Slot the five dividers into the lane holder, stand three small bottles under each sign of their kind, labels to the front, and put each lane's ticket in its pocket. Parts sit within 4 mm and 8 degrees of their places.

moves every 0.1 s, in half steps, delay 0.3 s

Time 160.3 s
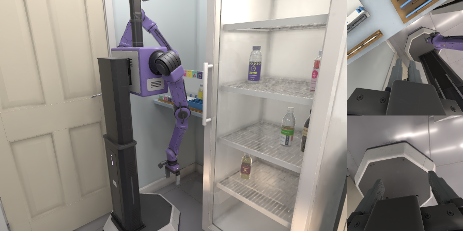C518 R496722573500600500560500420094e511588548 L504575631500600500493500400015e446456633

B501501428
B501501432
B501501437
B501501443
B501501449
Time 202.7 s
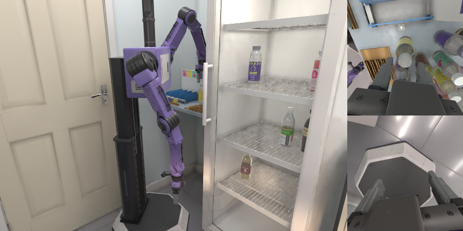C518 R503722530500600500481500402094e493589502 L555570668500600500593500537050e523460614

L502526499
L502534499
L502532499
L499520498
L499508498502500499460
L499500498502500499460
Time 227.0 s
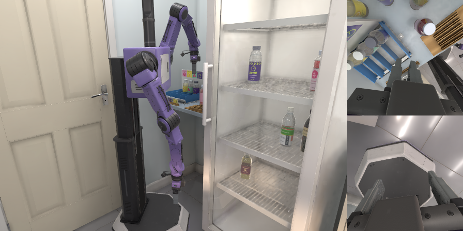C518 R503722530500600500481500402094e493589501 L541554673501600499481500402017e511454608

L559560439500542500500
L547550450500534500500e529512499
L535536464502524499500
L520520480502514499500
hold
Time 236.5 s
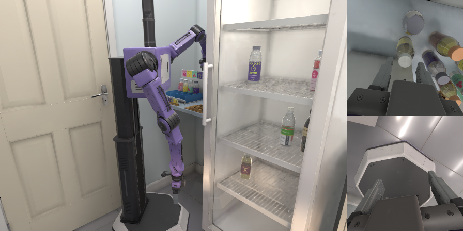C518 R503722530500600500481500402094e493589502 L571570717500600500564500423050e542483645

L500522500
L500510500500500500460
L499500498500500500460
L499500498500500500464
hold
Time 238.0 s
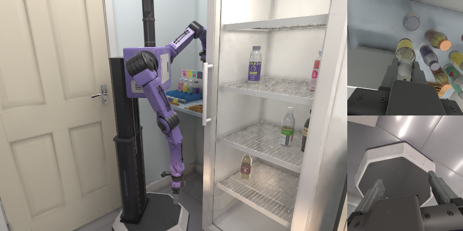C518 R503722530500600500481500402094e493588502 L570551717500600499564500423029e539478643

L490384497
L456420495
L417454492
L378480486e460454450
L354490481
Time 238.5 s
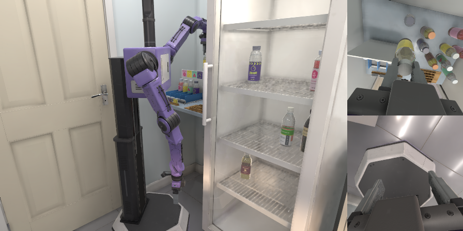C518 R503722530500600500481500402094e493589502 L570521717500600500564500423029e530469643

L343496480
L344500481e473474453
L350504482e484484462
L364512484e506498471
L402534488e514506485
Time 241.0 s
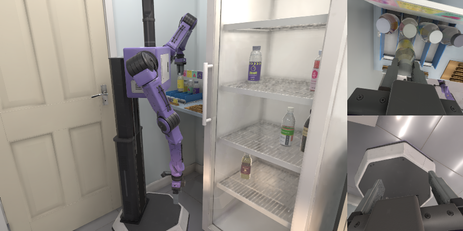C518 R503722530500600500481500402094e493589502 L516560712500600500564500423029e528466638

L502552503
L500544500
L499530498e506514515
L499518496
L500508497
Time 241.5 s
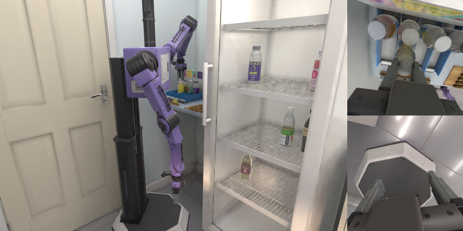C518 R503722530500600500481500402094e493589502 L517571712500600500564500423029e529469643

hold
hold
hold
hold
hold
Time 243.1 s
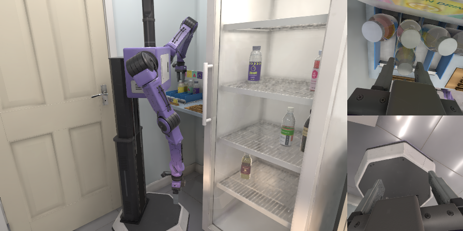C518 R503722530500600500481500402094e494589501 L517575712500600500564500423044e530470646

L500432500
L500398500e488472454
L503388498500504500500e486472451
L510404500500510500500e487478462
L533436508500530500500e488486481
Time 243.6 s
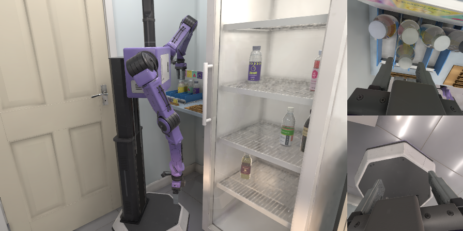C518 R503722530500600500481500402094e493589501 L517567712500600500564500423050e529468643

L563466518500558500500e493494500
L592486524500584500500e496500515
L609496526498600501500e499506526
L617498527500608500500e501512534
L619500529500610500500e501518542
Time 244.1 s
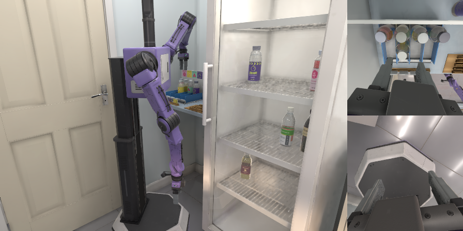C518 R503722530500600500481500402094e494589501 L522550713501600500549500413050e527464636

L619500529502610499500e503522545
L619500529502610499500e507530550
L620500528500610497500e511538554
L620500528500610497500
L617502527502608499500
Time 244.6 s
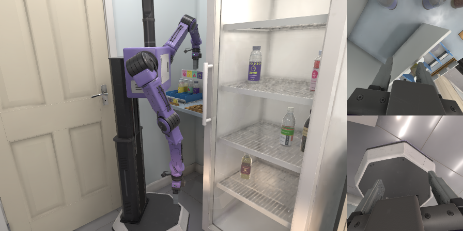C518 R503722530500600500481500402094e493589502 L551550720499600500459499409050e527467644

L615506527502606499500
L600516523502592499500
L573532518500568497500
L542554513499540498500
L518576507499518498500
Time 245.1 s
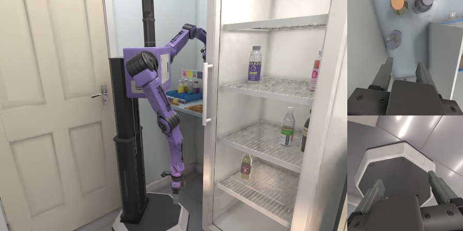C518 R503722530500600500481500402094e494589501 L578550726499600500404499473050e530479657

L504584502e520532503
L500576500502500499500
L500552500
hold
hold
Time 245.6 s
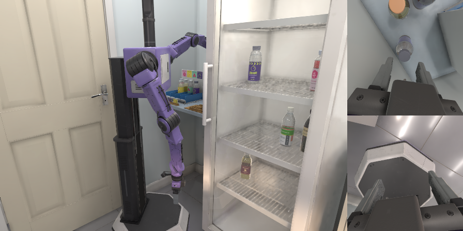C518 R503722530500600500481500402094e494589501 L586565729500600499400500498050e535492664

hold
hold
hold
L502508499500486500500
L500516500500470500500
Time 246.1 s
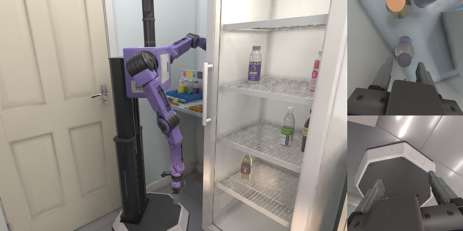C518 R503722530500600500481500402094e493588502 L586569729500600500400500497050e536494664

L500528500500448500500
L500534500500436500500
L501530502500440500500
L501522502500456500500
L500512500500476500500
L499504498500490500460
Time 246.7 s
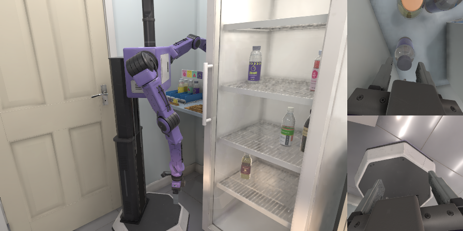C518 R503722530500600500481500402094e493588502 L586574729500600500405500470050e538496664

L499500498500498500460
L500498500500500500460
L500498500500500500490
L500494500500500500490
L500472500500500500490
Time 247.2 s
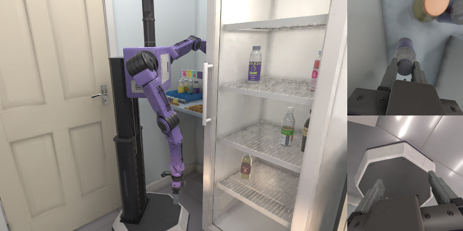C518 R503722530500600500481500402094e493588502 L586577729500600500413500451030e539498664

L500440500
L500396497
L499362496
L499346498e478462494
L498348494502498499500
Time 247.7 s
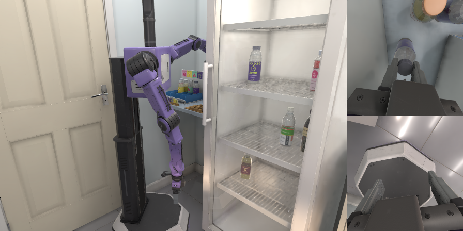C518 R503722530500600500481500402094e493588502 L586573729499600500413499450030e538496664

L495378469502486499500
L488412434500470500500
L479448391500450500500
L469470361500434500500e486396364
L452484349500422500500e483410346
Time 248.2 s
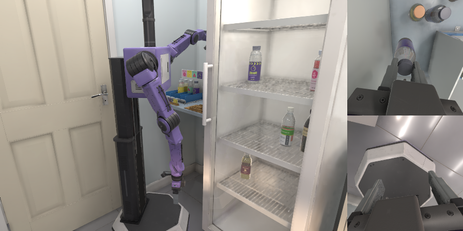C518 R503722530500600500481500402094e493589502 L586542727500600500414500448030e533486662

L434490355498416501500e474430347
L406494383498412501500e460446363
L376496417498410501500e453458383
L352496455498412501500e450470410
L344496481498418501500e457478435
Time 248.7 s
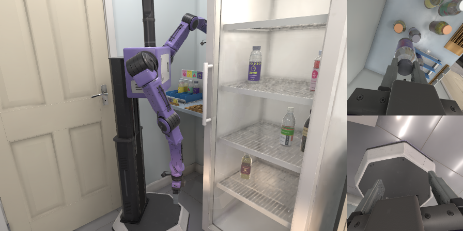C518 R503722530500600500481500402094e493589502 L578534698501600501451501413030e529464632

L352502495498428501500e465486456
L370514499498438501500e479492471
L413540500498458501500e497500490
L454566499500478503500
L484590499
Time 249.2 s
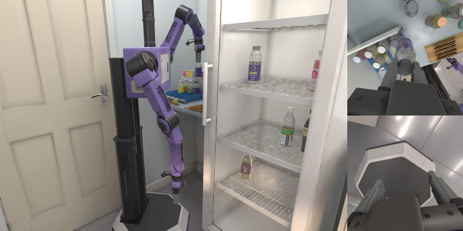C518 R503722530500600500481500402094e493589502 L547534688501600500515500401030e518457611

L497600500
R500500500 L499590498
L497570500e526512528
L496540498e518510517
hold
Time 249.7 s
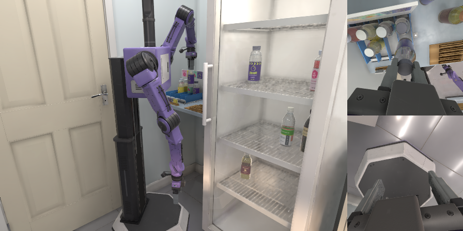C518 R503722530500600500481500402094e493589502 L536550688500600500534500406030e521458613

hold
hold
hold
L501500502499498498500
L502504503
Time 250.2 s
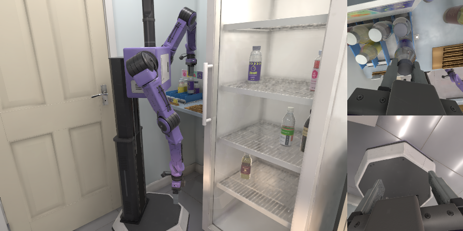C518 R503722530500600500481500402094e493589502 L535559687500600500534500406030e524460617

L504518502
L504532502
L504546502
L502554503
L501552502
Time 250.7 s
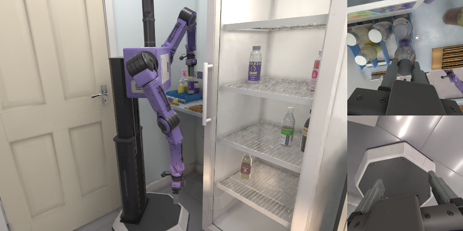C518 R503722530500600500481500402094e493589502 L536561688500600500534499406030e525460618

L500544500e518516524
L499530498
L499520498
hold
hold
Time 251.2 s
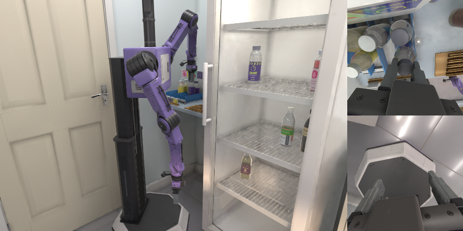C518 R503722530500600500481500402094e493589502 L536571689500600499534499406030e528463625

hold
L499500498500500500514
hold
hold
hold
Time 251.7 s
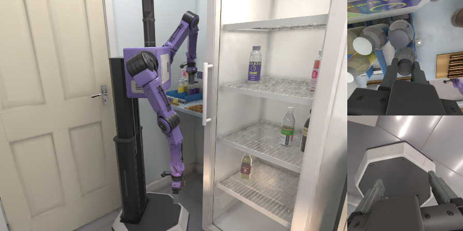C518 R503722530500600500481500402094e494589501 L536575689500600499534499406030e529464627

L500496500500500500506
L502476499
L506456495500506500500
L532450476500526500500
L563458453500548500500
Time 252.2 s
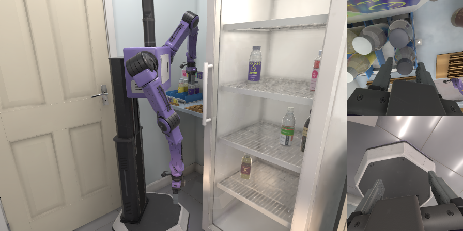C518 R503722530500600500481500402094e494589501 L536575688500600499534499406050e529464627

L595478430500570500500e492494446
L611496418500584500500e501502452
L619506412500592500500
L620508411500594500500
L620508411500594500500
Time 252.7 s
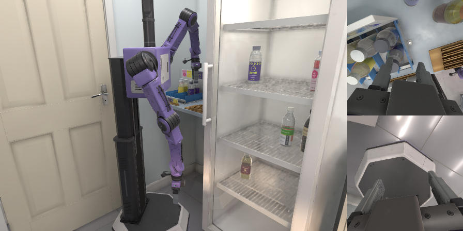C518 R503722530500600500481500402094e494589501 L546566681500600500509500400050e526461617

L620508411499594498500e519514486
L616508414499590498500e523518490
L606508421499582498500e525520494
L582506439499562498500
L556504458499542498500
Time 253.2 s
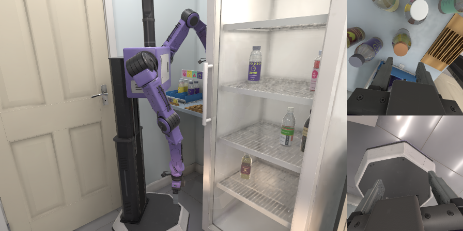C518 R503722530500600500481500402094e493589502 L573568661499600500439500421050e528463611

L529502479499522498500
hold
hold
hold
hold
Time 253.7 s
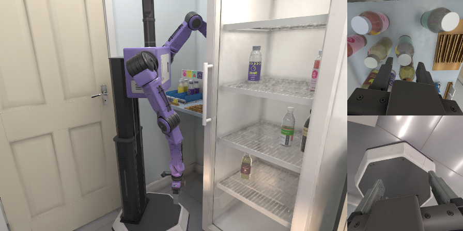C518 R503722530500600500481500402094e493589502 L591569648499600500410500456050e533467610

hold
L501502502
hold
hold
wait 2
L498514501
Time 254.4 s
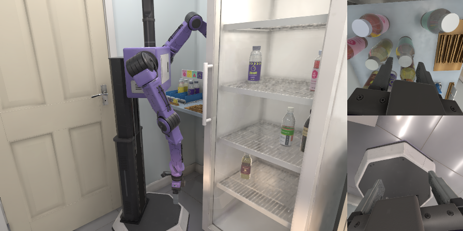C518 R503722530500600500481500402094e493589502 L591569648500600500410500457050e533467610

L498528501
L498538501
L498536501
L498524501
L500510500500502500460
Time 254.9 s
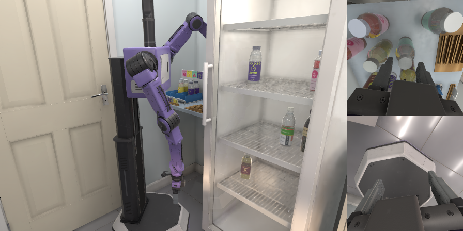C518 R503722530500600500481500402094e493589502 L591573648500600500410500457050e534468611

L500500500500502500460
L499500498500500500460
L500500500500500500490
L500496500500500500490
L500474500500500500490
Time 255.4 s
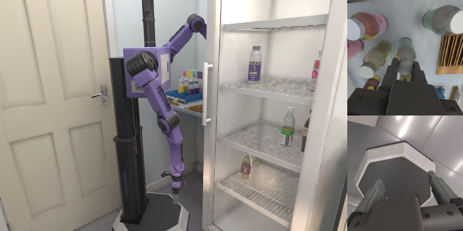C518 R503722530500600500481500402094e493589502 L591577648500600500410500457030e536470612

L500444500e475480486
L499400498e457466482
L499368498e447460482
L499350498e440460487
L498356501e445466493
L490384507500492500500e455472496
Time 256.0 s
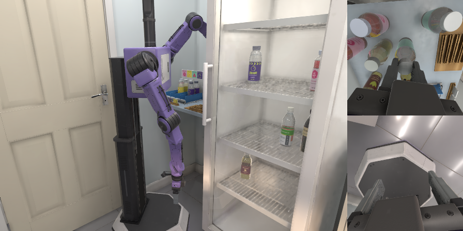C518 R503722530500600500481500402094e494589501 L591568648500600500410500457029e532466610

L479416518500482500500e463478497
L448448541499458498500e465482496
L418470564499434498500
L393484584500416500500
L382492593501408502500
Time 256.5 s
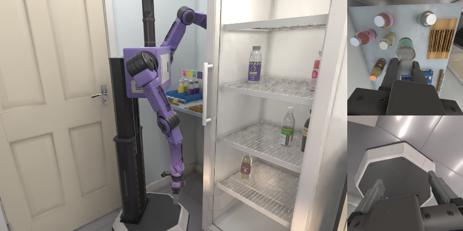C518 R503722530500600500481500402094e493588502 L589539649500600500412500453029e521459608

L377494596501404502500e483492498
L378494593500402500500e491496502
L378494593500402500500e506502505
L378494593501402502500e524508512
L377494596501402502500e529510526
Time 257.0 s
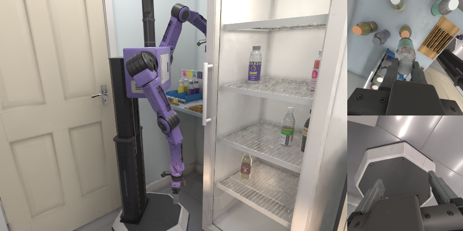C518 R503722530500600500481500402094e493589502 L566535668500600500457500410029e513455608

L380496594501404502500e525506541
L390502587501412502500e519506553
L405514573501426502500e519506556
L437540547501452502500e520510547
L470566523501476502500e523512538
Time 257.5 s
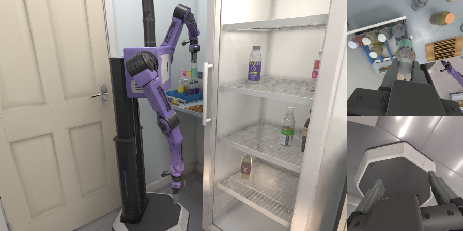C518 R503722530500600500481500402094e493589502 L539534689501600500533500406029e516456612

L492588506e526516535
L500594500500498500500e526516538
L500586500
L497568500
L499540498
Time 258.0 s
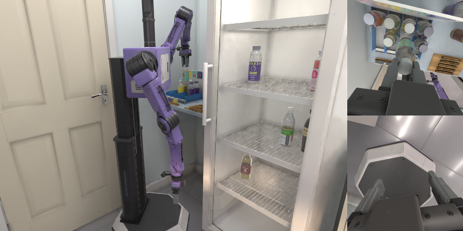C518 R503722530500600500481500402094e493589502 L525545700500600500564500424029e521458622

hold
L500500497
hold
hold
L500500500
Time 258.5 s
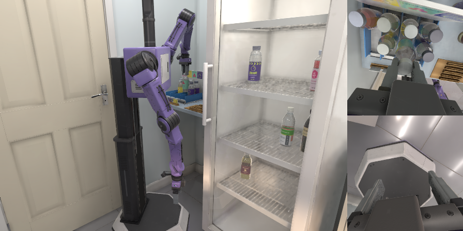C518 R503722530500600500481500402094e493588502 L525559700500600500565500424029e524460628

L500504500
L502516499
L503530500
L504546502
L502554503498498501500
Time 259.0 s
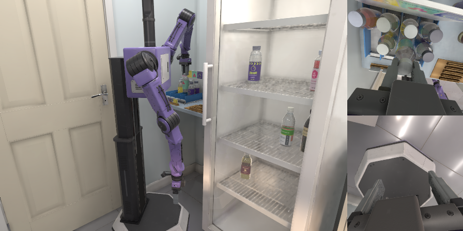C518 R503722530500600500481500402094e493588502 L525560700500600500565500424029e524460628

L501552502
L500542500e515518524
L499530498
L499518498
L499508498
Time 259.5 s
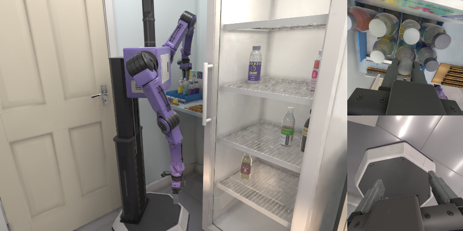C518 R503722530500600500481500402094e493588502 L526570700500600499565500424029e526463634

L500502500
hold
hold
hold
hold
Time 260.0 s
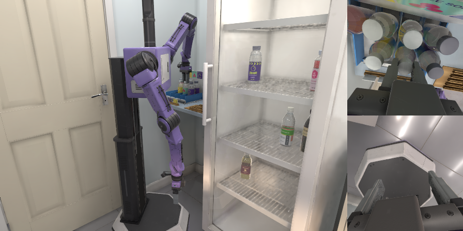C518 R503722530500600500481500402094e493589502 L526575700500600499565500424029e528465637

hold
hold
L499496498
hold
hold
L500498497
hold
hold
L499500498500500500515
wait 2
